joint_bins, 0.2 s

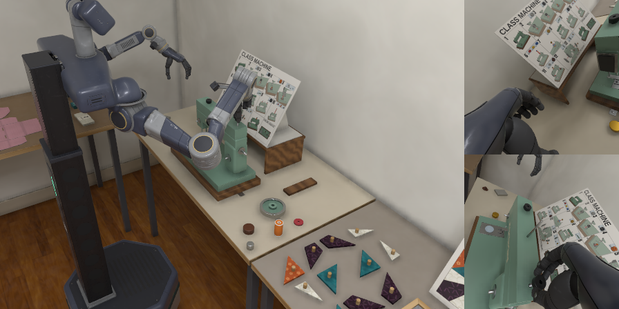R joints 60 83 -64 90 101 -84 -30, 492 -233 1086, 0 0 -100, 50 87 0, 16, tips 13 31 124, 23 62 125, 5 64 125, -10 43 56, -22 42 51. L joints 71 77 -67 93 90 -76 -10, 504 299 1052, -3 -11 -99, -86 50 -3, 69, tips 15 -5 124, 21 -89 126, 4 -89 126, -13 -89 122, -27 -89 109. Torso joints 589. Base. Camera -303 -1429 1879, 45 70 -56, 84 -54 1

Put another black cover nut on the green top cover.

128 128 128 128 128 128 128 4 129 128 128 128 128 128 128 128 128 128 128 128 128 128 128 128 128 128 128 128 128 128 182 128 128 128 128 128 128 128 128 128 128 128 128 128 128 128 128 128 128 128
